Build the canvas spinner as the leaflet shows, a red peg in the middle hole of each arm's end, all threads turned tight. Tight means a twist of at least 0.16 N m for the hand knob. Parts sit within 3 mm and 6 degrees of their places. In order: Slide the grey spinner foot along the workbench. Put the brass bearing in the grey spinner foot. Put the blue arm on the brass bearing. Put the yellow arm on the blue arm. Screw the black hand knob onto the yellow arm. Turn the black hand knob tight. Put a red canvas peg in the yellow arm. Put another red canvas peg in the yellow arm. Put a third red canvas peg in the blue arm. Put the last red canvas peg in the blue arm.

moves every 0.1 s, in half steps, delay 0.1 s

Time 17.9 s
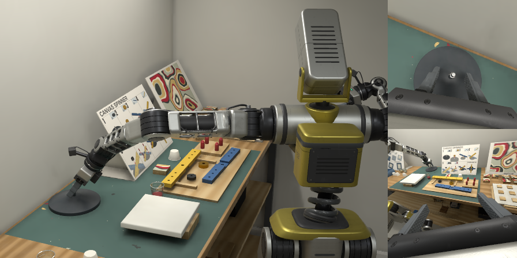C521 R630657720406534499495489599110e699677662 L396713642442581511518500598056e473632592

hold
L500500500500500500460
L501500498500500500460
L501500496500500500460
L510496495498500499483
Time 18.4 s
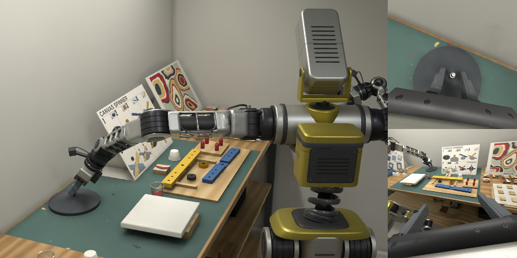C521 R631657720406534499495489599110e699677662 L396713642442581511517499598017e473632592

L520494496500500500500
L534492493
L546492490
L550492489
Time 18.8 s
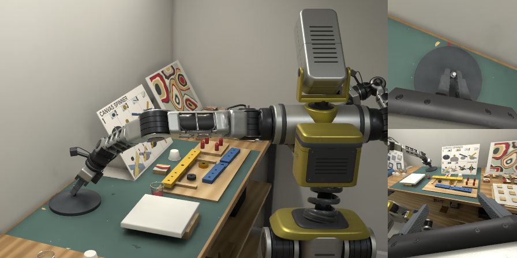C521 R630657720406535499495489599110e699677662 L398713641441580511518500598012e473631591

L552492490
L547496491
L537500491
L516502497
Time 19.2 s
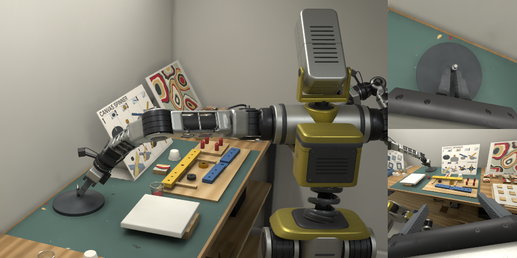C521 R630657720406535499495489599110e699677662 L406713639441580510517500598000e475630586

L503506499
hold
hold
L500500500500500500534
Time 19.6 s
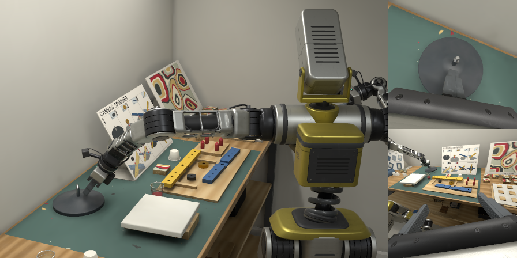C521 R631657720406534499495489599110e699677662 L408713639442581511517500598000e476629585

hold
hold
hold
L493500502
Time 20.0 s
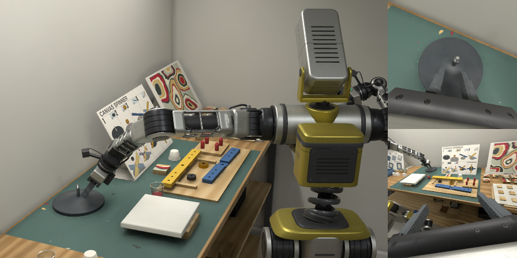C521 R631657720406534499495489599110e699677662 L408713639442581511517500598034e476629585

L477500505
L464500507
L459500509
L466500507
